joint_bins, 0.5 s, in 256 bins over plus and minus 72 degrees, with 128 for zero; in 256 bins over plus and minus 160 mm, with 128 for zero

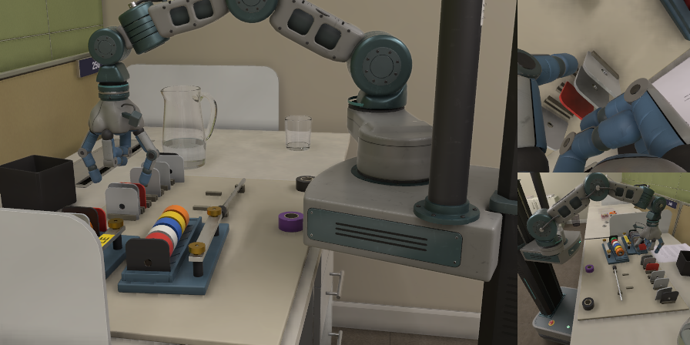R joints 57 -83 54 61 0 65 7, 609 79 105, 0 0 -100, 95 32 0, 80, tips 0 -50 157, -17 0 123, 0 50 158, 22 0 94. Torso joints 570. Base. Camera -241 1024 480, 47 -84 -29, -87 -48 -1

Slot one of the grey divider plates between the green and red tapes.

128 128 134 130 128 120 129 127 128 128 128 128 128 128 128 128 128 128 128 128 128 128 128 128
